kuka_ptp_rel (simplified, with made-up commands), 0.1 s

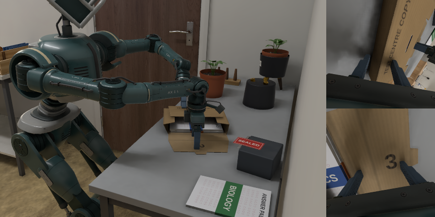R joints 85 0 -89 49 85 -87 26, 568 10 14, 1 0 -100, 40 -92 0, 90. L joints 85 75 -96 115 -73 45 -128, 442 220 42, 27 -60 -75, 29 -70 66, 51. Torso joints 245. Base. Camera 875 -1000 569, -37 85 -38, 92 40 1

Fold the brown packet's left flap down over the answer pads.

R: PTP_REL {A1 -0.02, A2 0.02, A3 0.01, A4 -0.03, A5 0.01, A6 0.02, A7 -0.05}
R: GRIP(90.0)
L: PTP_REL {A1 0.08, A2 -1.10, A3 0.05, A4 -0.12, A5 -0.77, A6 -0.20, A7 1.35}
L: GRIP(50.1)
